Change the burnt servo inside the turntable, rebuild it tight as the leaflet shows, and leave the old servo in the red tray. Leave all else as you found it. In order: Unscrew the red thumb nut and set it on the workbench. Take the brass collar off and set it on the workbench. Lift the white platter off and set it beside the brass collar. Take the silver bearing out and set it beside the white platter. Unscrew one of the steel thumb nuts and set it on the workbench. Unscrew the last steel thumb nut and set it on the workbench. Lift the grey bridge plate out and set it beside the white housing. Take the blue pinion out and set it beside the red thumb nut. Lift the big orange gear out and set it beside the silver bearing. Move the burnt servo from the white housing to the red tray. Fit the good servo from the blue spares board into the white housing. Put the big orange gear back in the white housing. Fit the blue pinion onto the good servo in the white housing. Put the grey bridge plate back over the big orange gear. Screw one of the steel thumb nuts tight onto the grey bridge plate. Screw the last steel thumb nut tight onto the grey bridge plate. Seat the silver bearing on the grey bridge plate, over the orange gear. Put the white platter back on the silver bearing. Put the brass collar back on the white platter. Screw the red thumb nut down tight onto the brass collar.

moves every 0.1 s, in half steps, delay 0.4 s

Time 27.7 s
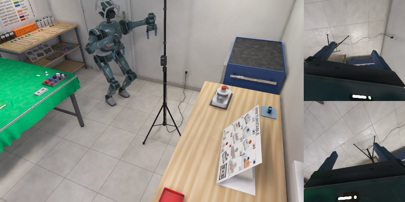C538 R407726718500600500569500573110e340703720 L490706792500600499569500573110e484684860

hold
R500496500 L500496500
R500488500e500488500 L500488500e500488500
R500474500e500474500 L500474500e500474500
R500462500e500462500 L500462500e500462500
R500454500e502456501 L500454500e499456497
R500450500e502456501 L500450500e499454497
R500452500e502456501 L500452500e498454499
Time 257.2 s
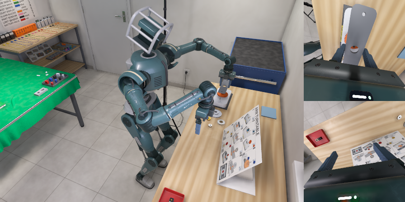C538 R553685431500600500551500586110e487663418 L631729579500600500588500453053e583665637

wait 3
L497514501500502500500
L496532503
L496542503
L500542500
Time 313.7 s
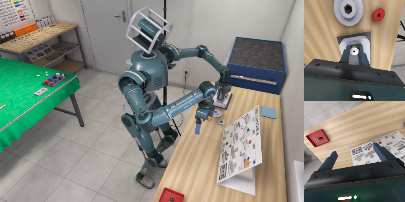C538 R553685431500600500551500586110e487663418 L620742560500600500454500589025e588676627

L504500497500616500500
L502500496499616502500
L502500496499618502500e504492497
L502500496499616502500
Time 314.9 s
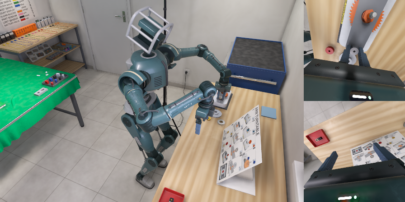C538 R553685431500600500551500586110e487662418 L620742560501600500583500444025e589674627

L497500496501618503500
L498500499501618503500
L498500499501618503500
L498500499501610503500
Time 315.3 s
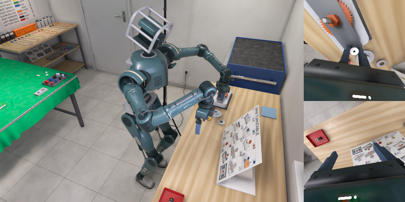C538 R553685431500600500551500586110e487663418 L620742560501600500509500400025e589673627

L498500499501568503500
L498500499500522500500
L498500499500504500500
hold
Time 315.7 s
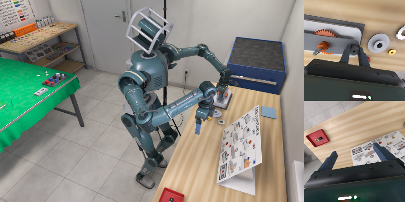C538 R553685431500600500551500586110e487663418 L620742560500600500429500430025e589673627

hold
L498500499500488500514
L498500499500470500509
L500500500500436500500e501496498
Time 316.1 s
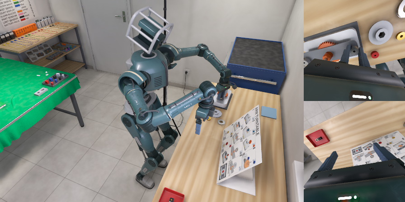C538 R553685431500600500551500586110e487663418 L620742560500600500416500445025e589673627

L502500501500402500500
L502500501500386500500
L500500500501382498500
L500500500501384498500e499500502
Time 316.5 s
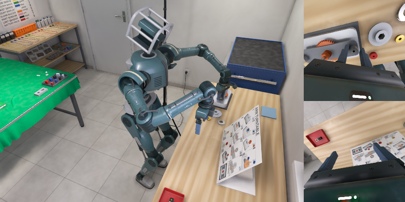C538 R553685431500600500551500586110e487663418 L620742559500600500427500432034e589673627

L500500500500382500500
L500500500500382500500
L500500500501382498500e499502502
L500500500501382498500
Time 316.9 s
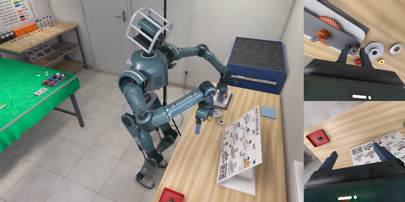C538 R553685431500600500551500586110e487663418 L620742559500600500491500400034e589674627

L500498500500382500500
L499500502500384500500e500500500
L500500500500384500500
L500500500500382500500
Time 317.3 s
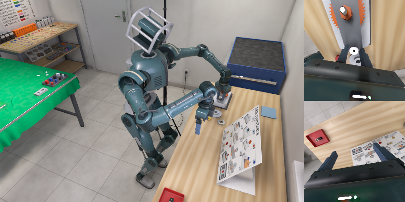C538 R553685431500600500551500586110e487663418 L620742559500600500579500439034e589674627

L500500500501384498500
L500500500501384498500e501500498
L500500500500384500500
L500500500500382500500
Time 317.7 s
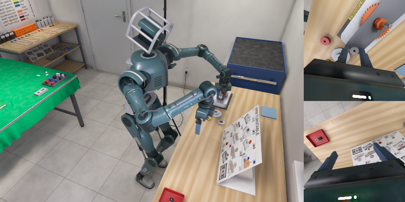C538 R553685431500600500551500586110e487663418 L620742560500600500598500522034e589675627

L500502500500382500500
L500500500501382498500e499500502
L500500500501384498500
L500500500501384498500
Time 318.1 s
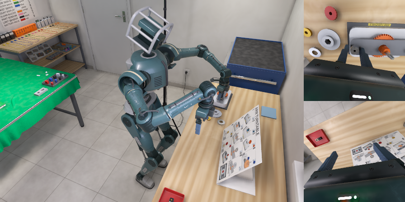C538 R553685431500600500551500586110e487663418 L620742560500600500545500589034e589676627

L500500500500384500500
L500500500498382499500e500498500
L500500500501382498500
L500500500501382498500
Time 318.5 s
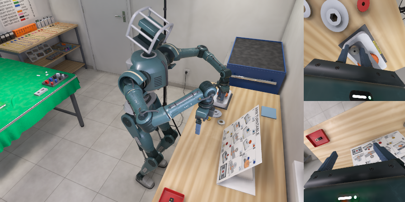C538 R553685431500600500551500586110e487663418 L620742559500600500460500592034e588677627

L500500500500390500500
L500500500500432500500
hold
hold
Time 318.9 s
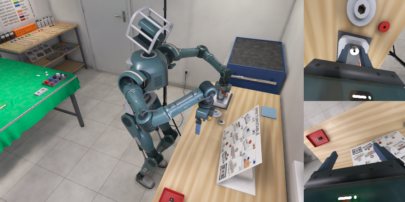C538 R553685431500600500551500586110e487663418 L620742560500600500404500526034e588677627

L500500500500500500500
hold
L500500500500502500480
L500500500500512500500
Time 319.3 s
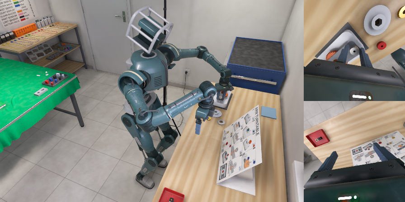C538 R553685431500600500551500586110e487663418 L620742560500600500401500485034e588678627

L500500500500528500500
L500500500500564500500e502490501
L500500500500598500500
L500500500499612502500
L500500500499616502500
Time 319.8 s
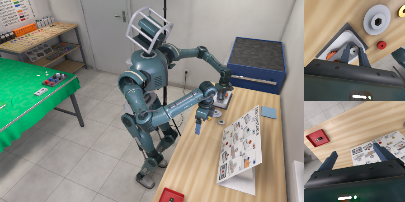C538 R553685431500600500551500586110e487663418 L620742559500600500400500492025e588678627

L502500501499616502500
L503500499499618502500
L503500499499618502500e504490497
L503500499499618502500
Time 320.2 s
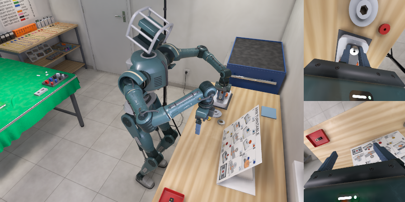C538 R553685431500600500551500586110e487663418 L620742560500600500420500560025e588677627

L503500499500616500500
L503500499500616500500
L502500496500618500500
L502500496499618502500
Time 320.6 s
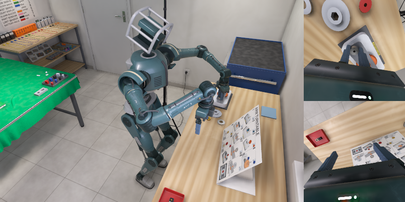C538 R553685431500600500551500586110e487663418 L620742560500600500496500600025e589675627

L502500496499618502500e502494496
L502500496499616502500
L502500496499616502500
L500500496499616502500
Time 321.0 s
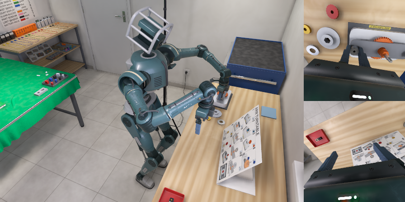C538 R553685431500600500551500586110e487663418 L620742560500600500574500567025e588675627

L500500496499618502500e504492497
L500500496499616502500
L500500496499618502500
L499500497501616503500
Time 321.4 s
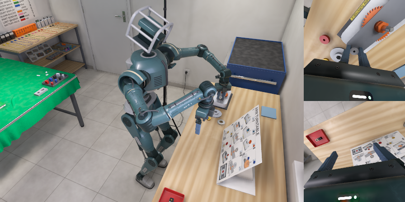C538 R553685431500600500551500586110e487662418 L620742560500600500599500485025e589675627

L497500496501618503500
L497500496501618503500
L497500496501616503500e504490495
L499500497501618503500
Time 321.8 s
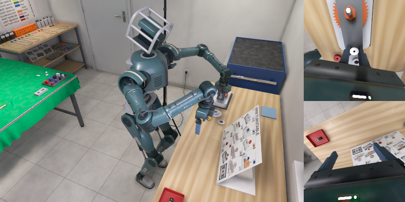C538 R553685431500600500551500586110e487663418 L620742560501600500551499414025e589674627

L498500499501616503500
L498500499501610503500
L498500499500568500500
L498500499500524500500
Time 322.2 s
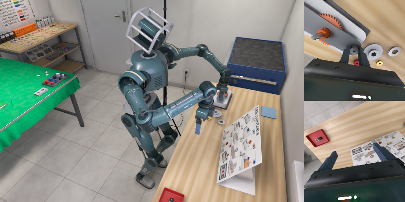C538 R553685431500600500551500586110e487663418 L620742560501600500476500403025e589673627

hold
hold
L498500499500488500514
L498500499500470500509
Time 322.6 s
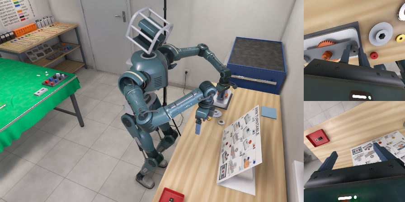C538 R553685431500600500551500586110e488663418 L620742560500600500417500444025e589673627

L500500500500434500500
L502500501500402500500e500496500
L502500501500386500500
L500500500501384498500
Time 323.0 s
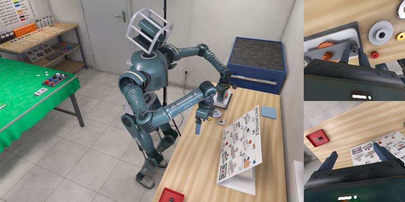C538 R553685431500600500551500586110e488663418 L620742559500600500418500442030e589673627

L500500500501382498500
L500500500500384500500
L500500500500382500500e500500500
L500500500501384498500
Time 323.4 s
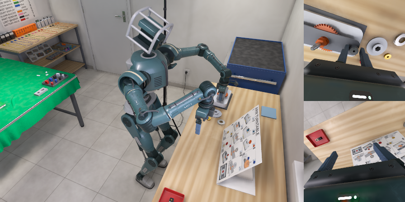C538 R553685431500600500551500586110e487663418 L620742559500600500481500402034e589673627

L500500500501384498500
L499500502500382500500
L500500500500382500500e500500500
L500500500500384500500
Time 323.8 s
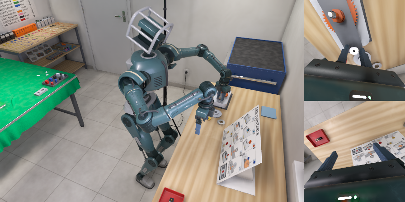C538 R553685431500600500551500586110e487663418 L620742559500600500564500423034e589674627

L500500500500382500500
L499500502500382500500
L500500500501382498500e501500498
L500500500501384498500
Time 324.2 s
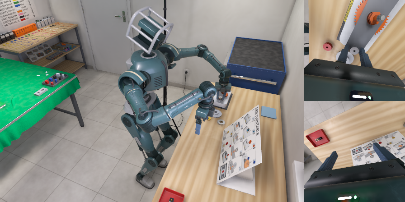C538 R553685431500600500551500586110e487663418 L620742559500600500600500500034e589675627

L501500498500384500500
L500500500500382500500
L500500500500382500500e500500500
L500500500501384498500
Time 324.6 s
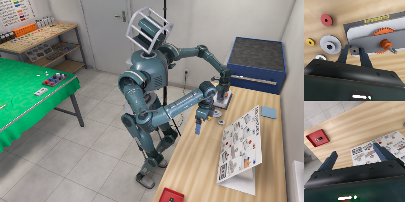C538 R553685431500600500551500586110e487663418 L620742560500600500563500577034e589675627

L500500500501384498500
L500500500500382500500
L500500500500384500500e499500502
L500500500501384498500
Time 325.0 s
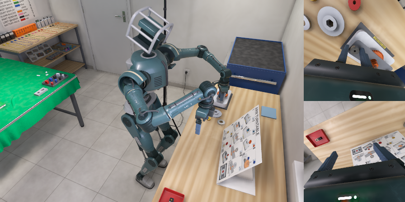C538 R553685431500600500551500586110e487663418 L620742559500600500481500598034e589676627

L500500500501384498500
L500500500501392498500
L500500500500432500500
L500500500498476499500
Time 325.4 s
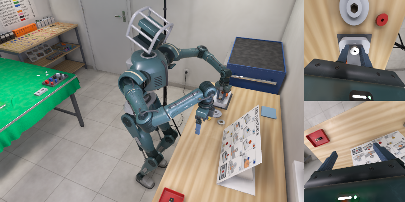C538 R553685431500600500551500586110e487663418 L620742560500600500412500547034e588677627

L500500500
L500500500500500500500
L500500500500502500480
L500500500500512500500
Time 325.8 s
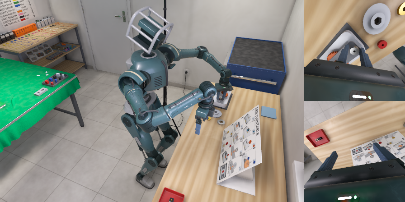C538 R553685431500600500551500586110e487663418 L620742559500600500401500488034e588678627

L500500500500528500500
L500500500500562500500e503490499
L500500500500598500500
L500500500499614502500
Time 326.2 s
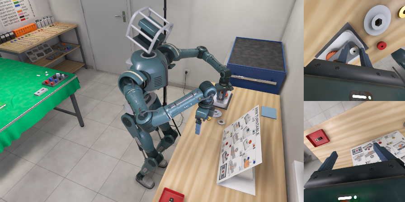C538 R553685431500600500551500586110e487663418 L620742559500600500401500487028e588678627

L500500500501618503500
L502500501502616501500
L503500499500616500500e502496496
L503500499501616503500
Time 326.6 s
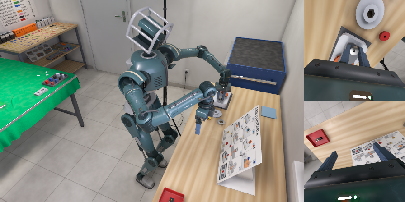C538 R553685431500600500551500586110e487663418 L620742560500600500409500541024e588677627

L503500499501616503500
L503500499500616500500e504492497
L503500499500618500500
L502500496500618500500
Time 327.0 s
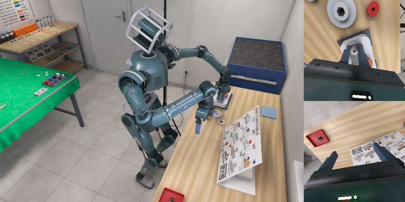C538 R553685431500600500551500586110e487662418 L620742560500600500474500597024e588676627

L502500496500618500500
L502500496499618502500
L502500496499618502500
L502500496499618502500e504490497
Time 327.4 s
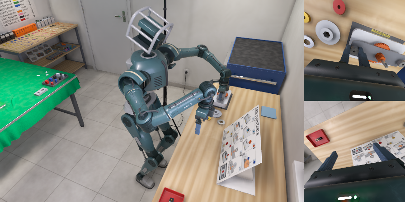C538 R553685431500600500551500586110e487663418 L620742560500600500558500582024e589675627

L500500496499618502500
L500500496499618502500
L500500496498616504500
L500500496498618504500
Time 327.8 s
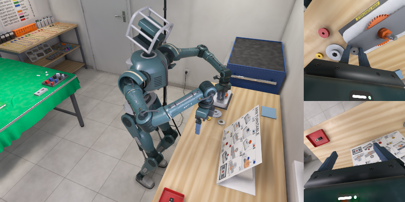C538 R553685431500600500551500586110e487663418 L620742560500600501600500507024e589674627

L499500497499618502500
L499500497499618502500e502494496
L499500497499618502500
L499500497499618502500
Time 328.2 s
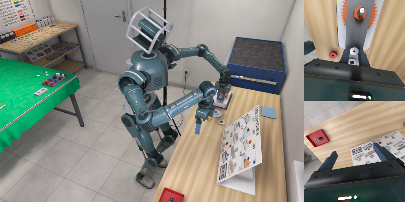C538 R553685431500600500551500586110e487663418 L620742560501600500577500436024e589674627

L499500497500618500500
L498500499500616500500e503492499
L498500499499608502500
L498500499499568502500
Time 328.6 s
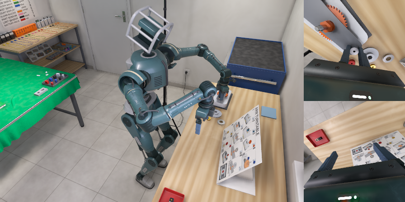C538 R553685431500600500551500586110e487662418 L620742560500600500487500401024e589673627

hold
L498500499500504500500
hold
hold
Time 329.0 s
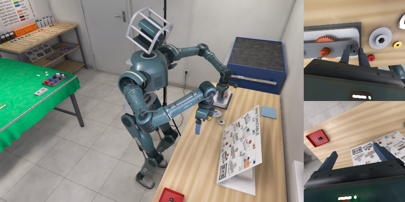C538 R553685431500600500551500586110e488663418 L620742560500600500419500441024e589673627

L498500499500488500515
L498500499500472500509
L500500500500438500500
L502500501500406500500
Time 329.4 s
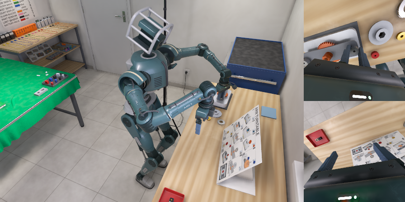C538 R553685431500600500551500586110e488663418 L620742560500600500416500445024e589673627

L502500501500392500500
L500500500501390498500e500496500
L500500500501392498500
L500500500500390500500
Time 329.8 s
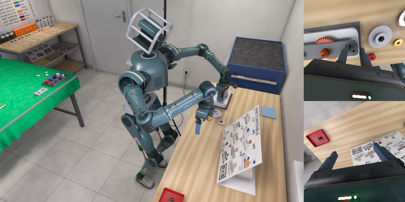C538 R553685431500600500551500586110e488663418 L620742559500600500432500427033e589673627

L499502502500390500500
L502500501501392498500
L500498500501392498500
L500500500500390500500e501498498
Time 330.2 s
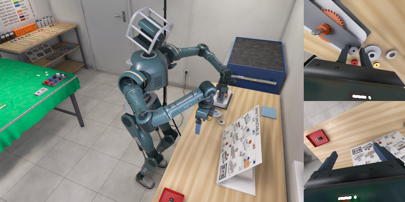C538 R553685431500600500551500586110e487663418 L620742559500600500518500402033e589674627

L500500500500390500500
L500500500500392500500
L498500499500390500500
L500500500500388500500
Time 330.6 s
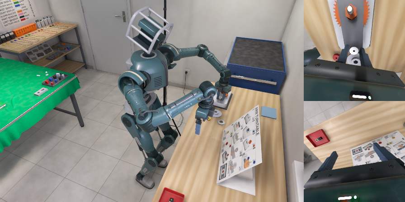C538 R553685431500600500551500586110e487663418 L620742559500600500585500447033e589674627

L500500500501390498500e500500500
L500500500501392498500
L501500498500390500500
L500502500500390500500
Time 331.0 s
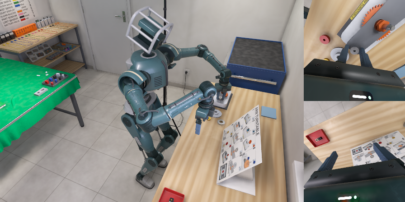C538 R553685431500600500551500586110e487663418 L620742559500600500596500527033e589675627

L500500500501390498500e500500500
L499500502501390498500
L500500500500390500500
L500500500500390500500
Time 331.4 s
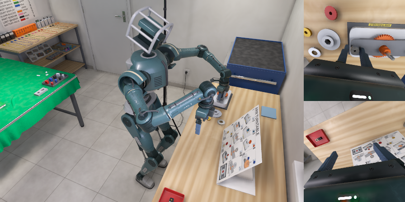C538 R553685431500600500551500586110e487663418 L620743559500600500555500584033e589676627

L500500500500390500500e499500502
L500500500499388497500
L500500500501390498500
L500500500500400500500
